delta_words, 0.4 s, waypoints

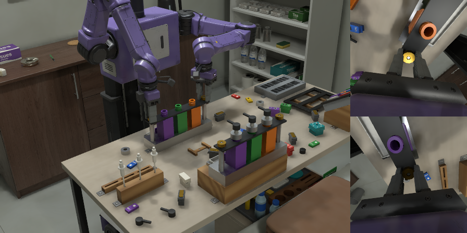R -128 783 1463, 0 100 0, 45 0 -89, 27. L 83 783 1623, 0 100 0, -84 0 54, 27. Base. Camera 926, -2 47 88, 100 5 0

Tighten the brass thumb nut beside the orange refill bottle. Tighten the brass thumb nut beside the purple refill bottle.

R right 0 cw 1 open 14 L down 1 cw 1 open 31 B500500500
